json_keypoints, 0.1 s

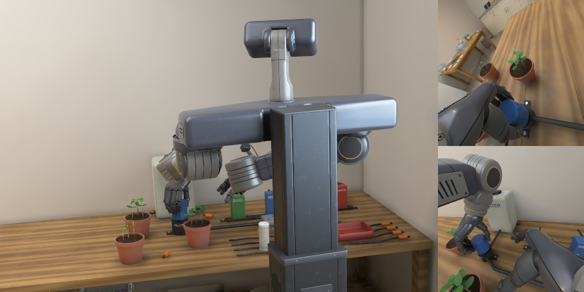R 538 35 139, 5 72 -70, 100 -7 0, 96, tips 15 -12 123, 23 106 124, 6 106 125, -9 40 66, -21 39 59. L 607 186 96, 5 -7 -100, 50 -86 8, 51, tips 14 -13 124, 21 -79 126, 3 -79 126, -13 -70 121, -28 -72 110. Base. Camera -1425 520 754, 95 -23 -21, -25 -97 -5
{"right": {"points": [532.1, -50.6, 222.9, 480.7, 39.5, 139.1, 596.3, 31.0, 139.3], "thumb": [15.1, -12.3, 123.0], "index": [23.2, 105.5, 124.3], "middle": [5.9, 106.3, 125.3], "ring": [-9.5, 40.1, 65.7], "little": [-21.1, 39.4, 59.4]}, "left": {"points": [600.4, 194.0, 215.1, 624.4, 155.2, 98.5, 588.8, 216.8, 92.6], "thumb": [14.1, -13.0, 124.4], "index": [20.9, -79.4, 125.8], "middle": [3.0, -79.2, 125.6], "ring": [-12.7, -70.3, 121.1], "little": [-27.5, -72.3, 109.5]}, "base": [0.0, 0.0, 0.000]}

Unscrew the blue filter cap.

{"right": {"points": [532.0, -50.1, 222.9, 480.6, 39.9, 139.1, 596.3, 31.4, 139.3], "thumb": [14.9, -12.0, 123.1], "index": [23.1, 105.6, 124.3], "little": [-21.0, 39.4, 59.4]}, "left": {"points": [604.1, 195.8, 215.0, 617.4, 147.5, 99.0, 596.7, 223.7, 92.0], "thumb": [14.1, -7.9, 124.4], "index": [21.0, -85.0, 125.8], "middle": [3.6, -84.8, 125.6], "ring": [-12.6, -77.3, 121.1], "little": [-27.5, -79.8, 109.5]}, "base": [-0.1, -0.1, 0.000]}
